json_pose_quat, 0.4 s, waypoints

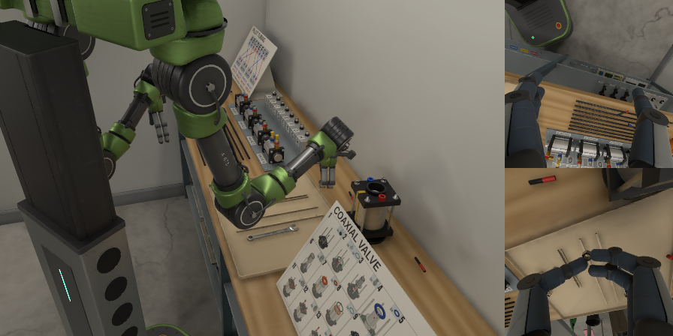R 567 -289 984, 1 0 -100, -77 -64 -1, 1, tips 0 -10 130, 12 10 131, -12 6 129. L 414 320 1040, 0 0 -100, 42 91 0, 126, tips 0 75 145, 12 -74 147, -12 -74 147. Base. Camera -461 -785 1780, 66 51 -55, 61 -79 1
{"right": {"position": [0.567, -0.289, 0.984], "rotation": [0.003, -0.905, 0.424, -0.004], "gripper": 0.001, "thumb": [0.000, -0.010, 0.130], "index": [0.012, 0.010, 0.131], "middle": [-0.012, 0.006, 0.129]}, "left": {"position": [0.414, 0.320, 1.040], "rotation": [0.001, 0.216, 0.976, -0.001], "gripper": 0.126, "thumb": [0.000, 0.075, 0.145], "index": [0.012, -0.074, 0.147], "middle": [-0.012, -0.074, 0.147]}, "base": [0.000, 0.000, 0.000]}

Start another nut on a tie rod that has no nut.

{"right": {"position": [0.524, -0.408, 1.041], "rotation": [-0.002, -0.922, 0.388, -0.001], "gripper": 0.000, "thumb": [0.000, -0.007, 0.128], "index": [0.012, 0.005, 0.128], "middle": [-0.012, 0.007, 0.129]}, "left": {"position": [0.414, 0.320, 1.041], "rotation": [0.001, 0.216, 0.976, 0.000]}}
